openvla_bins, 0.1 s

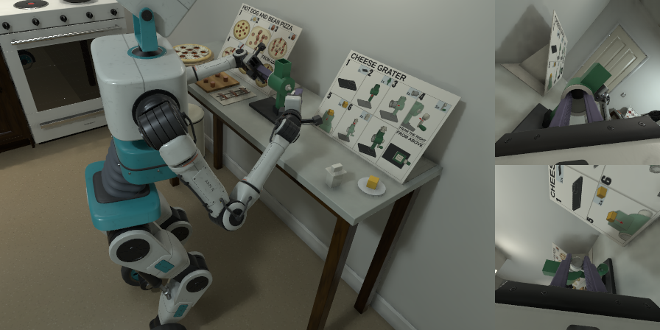R 181 -241 1319, 24 -55 80, 3 83 56, 30. L 118 -310 1398, 56 53 -64, -49 -40 -77, 27. Base. Camera 737, 5 -79 -61

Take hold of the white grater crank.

127 125 130 133 126 131 45 128 128 128 128 128 128 66 128 128 128
